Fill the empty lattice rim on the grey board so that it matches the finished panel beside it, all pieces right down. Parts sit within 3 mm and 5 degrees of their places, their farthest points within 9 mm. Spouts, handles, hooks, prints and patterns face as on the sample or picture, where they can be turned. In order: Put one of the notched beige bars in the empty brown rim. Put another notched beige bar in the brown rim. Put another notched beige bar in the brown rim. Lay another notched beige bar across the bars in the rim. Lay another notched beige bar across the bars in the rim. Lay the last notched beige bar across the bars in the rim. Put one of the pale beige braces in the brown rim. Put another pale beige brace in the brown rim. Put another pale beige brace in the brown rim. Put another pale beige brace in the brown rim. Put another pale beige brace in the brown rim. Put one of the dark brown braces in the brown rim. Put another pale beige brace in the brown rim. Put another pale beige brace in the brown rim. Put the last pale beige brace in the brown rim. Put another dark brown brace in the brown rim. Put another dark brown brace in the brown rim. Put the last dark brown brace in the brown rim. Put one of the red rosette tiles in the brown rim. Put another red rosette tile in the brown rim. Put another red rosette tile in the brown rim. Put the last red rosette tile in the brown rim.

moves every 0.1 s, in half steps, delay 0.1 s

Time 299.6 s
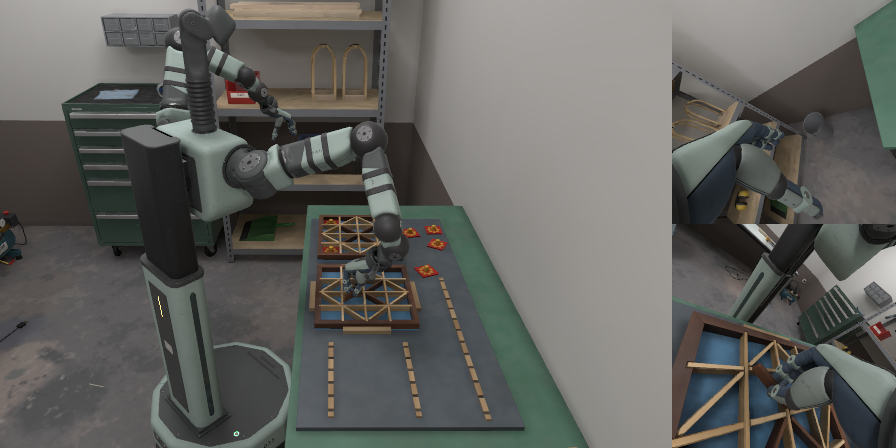C529 R514694510492600496425497567002t513532605i520547605m506546605r492535548e521598530 L455645681500600500429500430081t513510603i518411604m503411605r489410602e378560652

R503504502501500498500
R499502502507500495500
R496504499512500489500
R493508497514500486500
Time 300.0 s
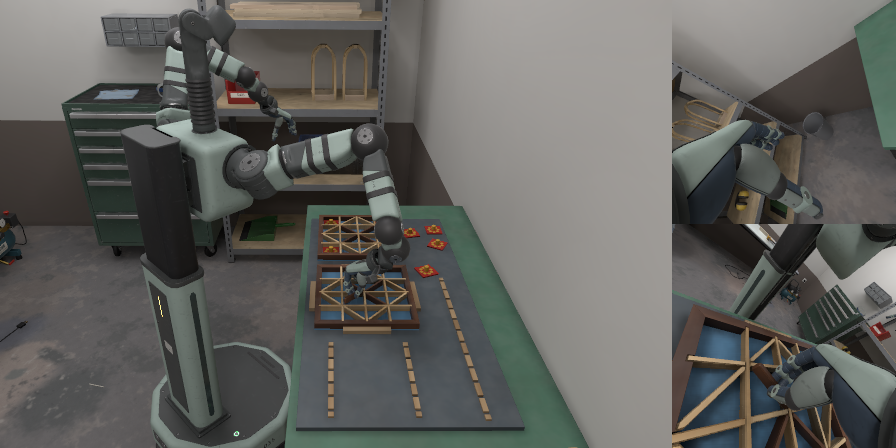C529 R515695510494600498425497566002t513532605i520547605m506546605r492535548e521598529 L455645681500600500429500430081t513510603i518411604m503411605r489410602e378560652

R491510495514500486500
R493506497507500491500
hold
R497500500
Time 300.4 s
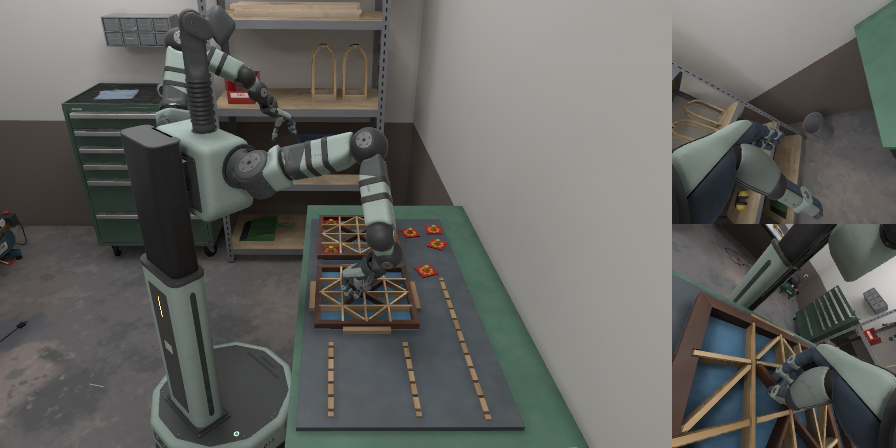C529 R514697510503600506425498566002t513532605i520547605m506546605r492535548e520599525 L455645681500600500429500430081t513510603i518411604m503411605r489410602e378560652

R497500500500500500500
hold
hold
hold
